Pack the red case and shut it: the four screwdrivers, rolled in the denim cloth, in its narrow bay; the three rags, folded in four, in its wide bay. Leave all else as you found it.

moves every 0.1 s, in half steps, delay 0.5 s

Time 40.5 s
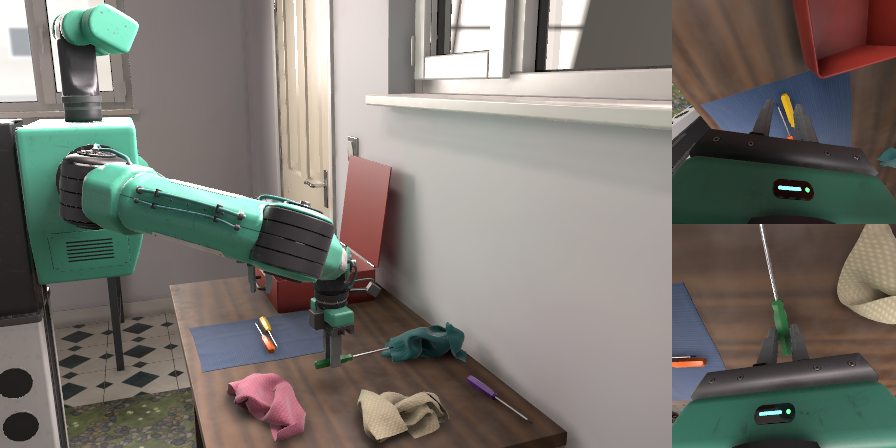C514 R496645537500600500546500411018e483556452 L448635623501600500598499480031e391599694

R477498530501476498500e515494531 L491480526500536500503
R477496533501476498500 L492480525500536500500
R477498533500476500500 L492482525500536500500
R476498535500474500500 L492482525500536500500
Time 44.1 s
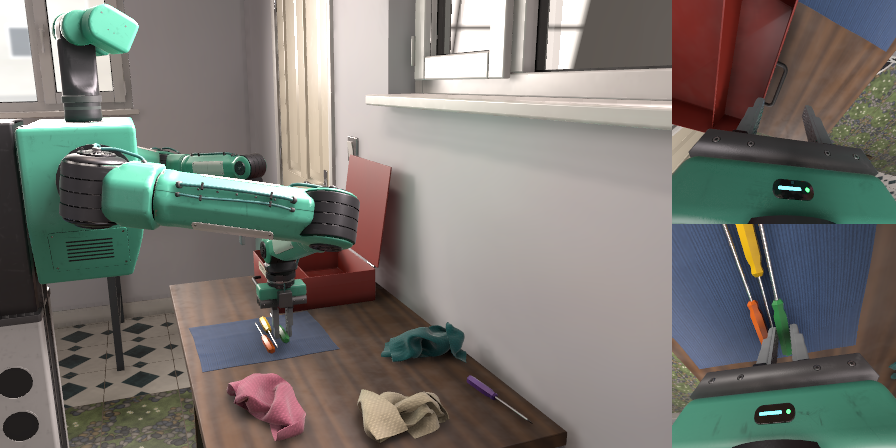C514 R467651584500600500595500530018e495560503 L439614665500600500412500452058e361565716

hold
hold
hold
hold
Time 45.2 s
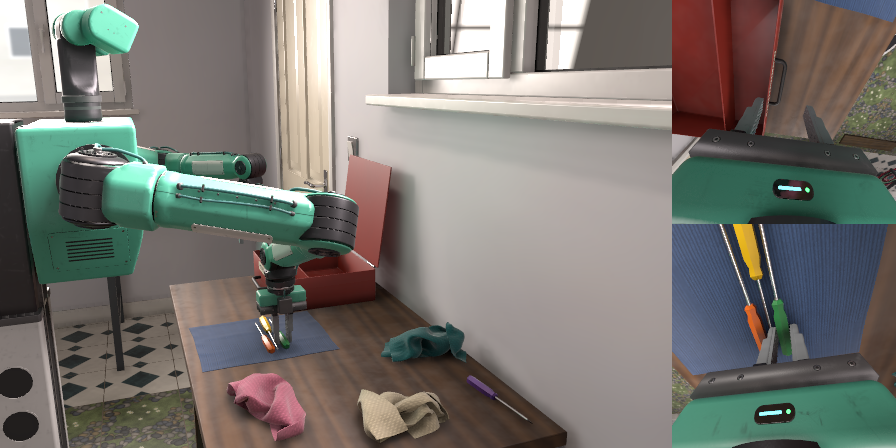C514 R467654584500600500595500532018e495562504 L439614667500600500405500468061e360564717

R500500497500500500508
hold
hold
R498498499
hold
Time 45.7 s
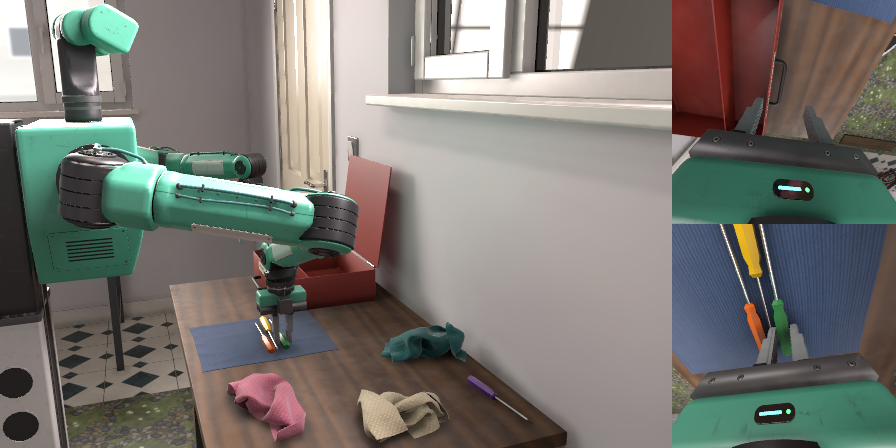C514 R467654584500600500595500532018e495562503 L439614667500600500405500468061e361564716

hold
hold
R500484497
R500470497
R498468496
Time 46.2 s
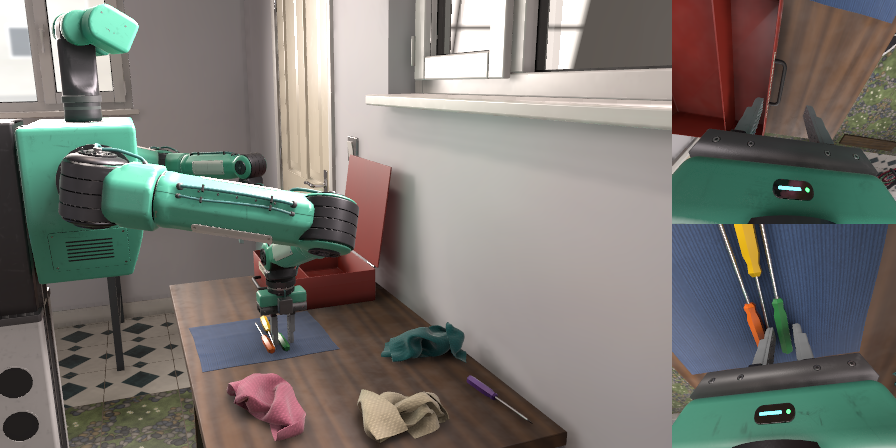C514 R467654584500600500595500532026e495562503 L439614667500600500405500468061e361564716

R498468496
R500470497
R501474496e503480497
R508478491501498498500
R517480486501498498503
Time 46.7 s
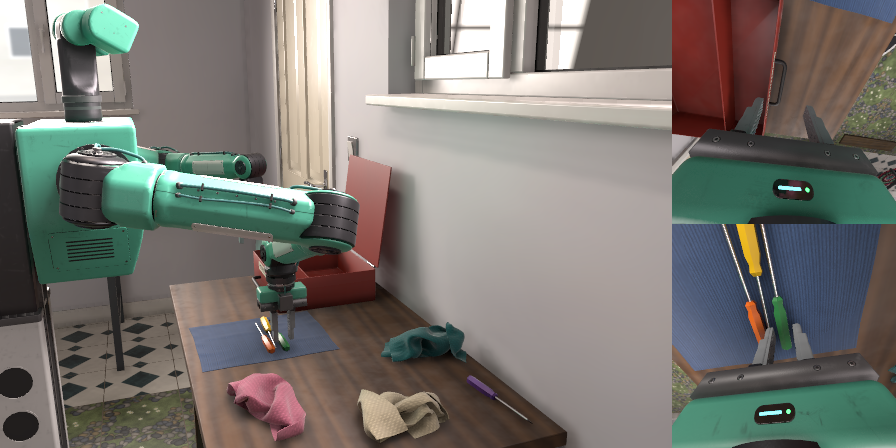C514 R467651584500600500595500532026e495561503 L439614667500600500405500468061e361564716

R529482478500500497500
R540482471501500496500
R552482466503498497500
R565482460503498497500
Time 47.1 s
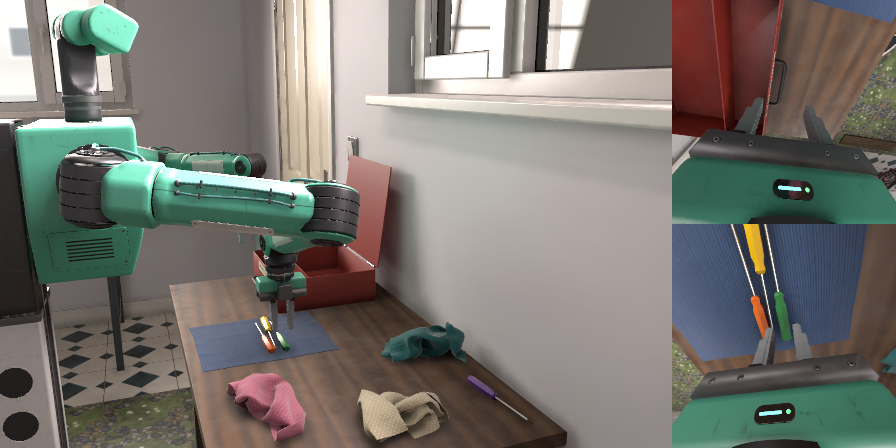C514 R467645583500600500595500532026e496557502 L439614667500600500405500468061e361564716

R573482454501498496500
R579484449501498496504e493476447
R585486449501500496500
R589486447501500496500
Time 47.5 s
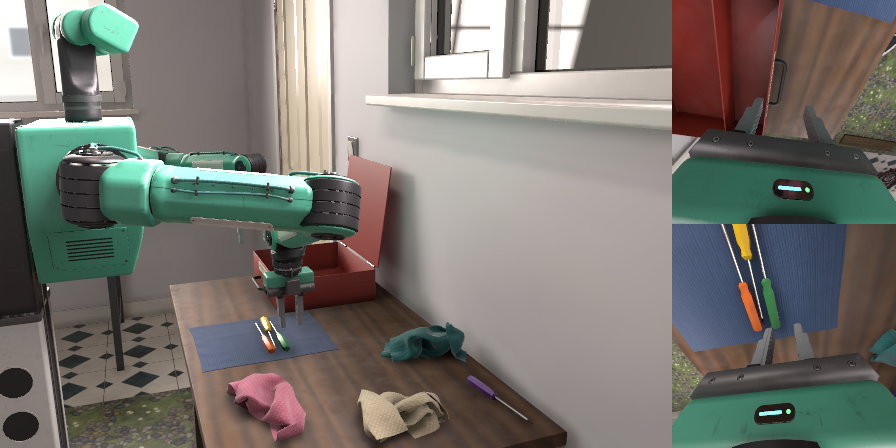C514 R474641579503600501595497533029e496553495 L439614667500600500405500468061e361564716

R589488447501498496500
R588492446501498496500
R582494449501500496500e490494468
R578496454501500496503e492492478
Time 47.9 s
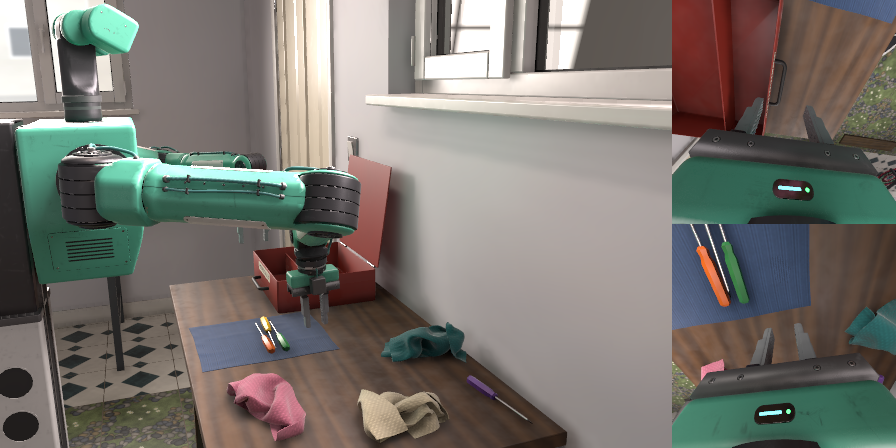C514 R490638570505600502594494534033e495548483 L439614667500600500405500468061e361564717

R573498457501498496500
R570498460501498496500
R566500462501498496500
R566502462
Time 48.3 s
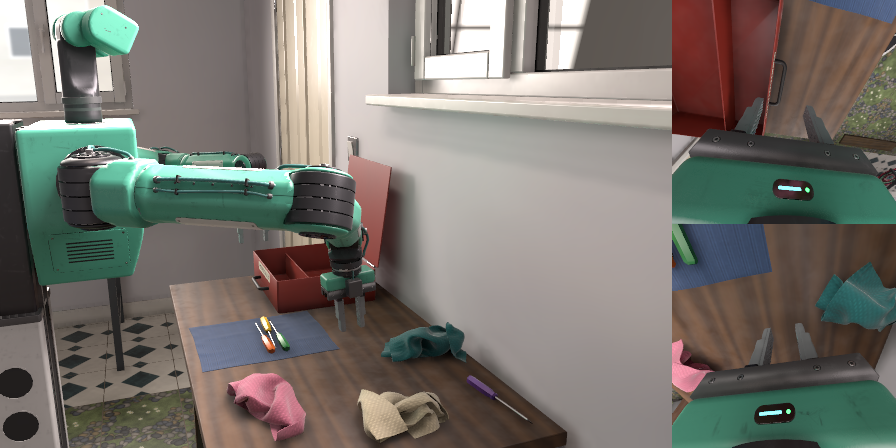C514 R510635558508600503593492535033e492546471 L439614667500600500405500468061e361564717

R565506460500498497500
R562506464501498496503
R561506465
R562508466501500496500e504506511
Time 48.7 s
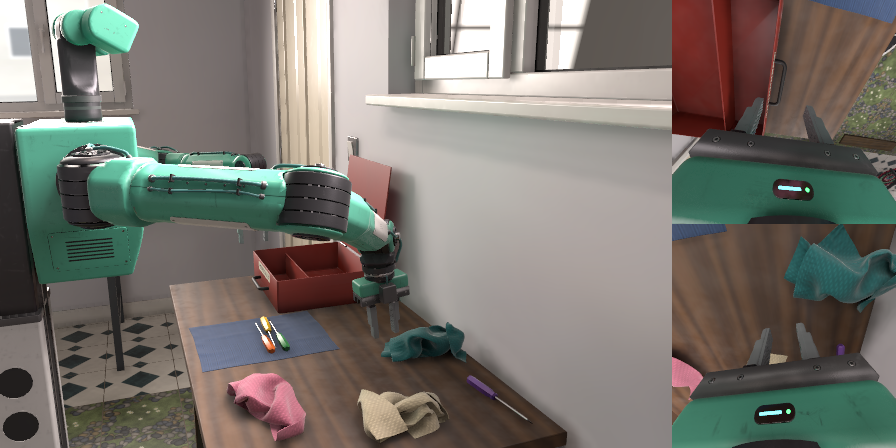C514 R527635549510599504593489536036e490546466 L439614667500600500405500468061e360564716

R560510467501498496500
R557510467
R556512468500498497500
R553512471501498496500
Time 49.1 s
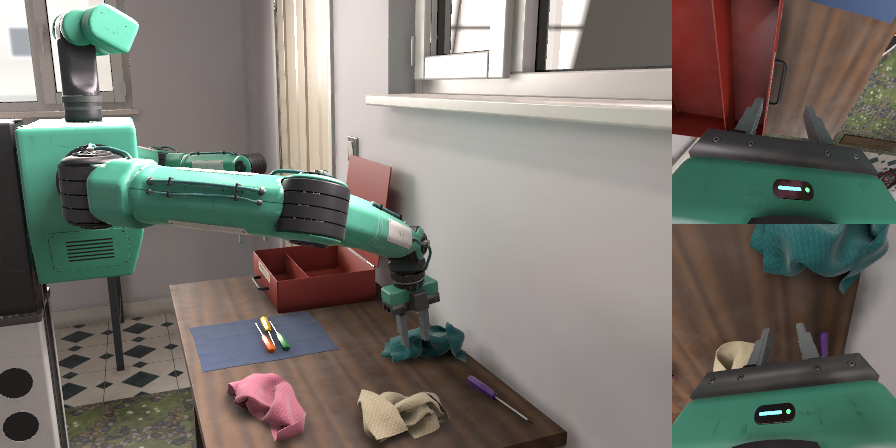C514 R542636541512599504592487537039e490548464 L439614667500600500405500468061e360564716

R550512474
R546510473500500497500
R527506484
hold
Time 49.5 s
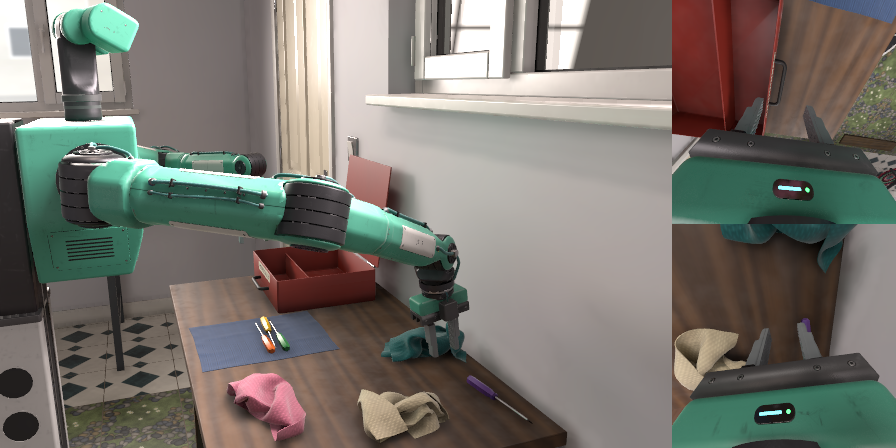C514 R556639533514599505591485538039e490550466 L439614667500600500405500468061e360564716

hold
hold
hold
hold
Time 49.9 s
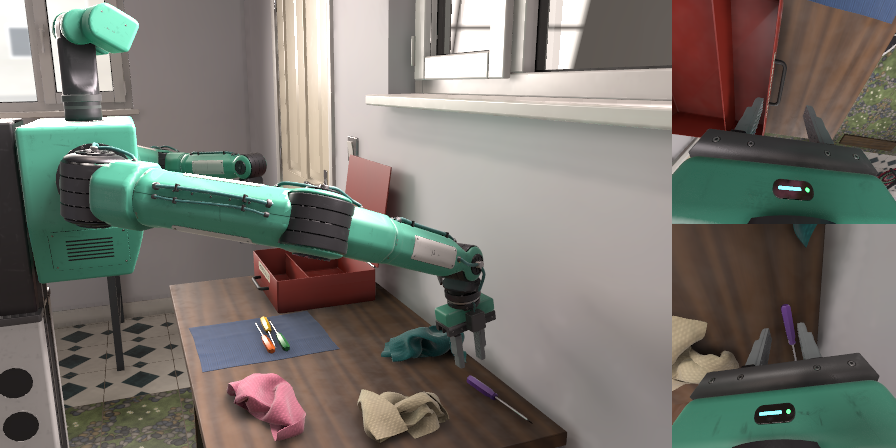C514 R568642527516599505591484539039e491554470 L439614667500600500405500468061e360564716

hold
R497498500
hold
hold
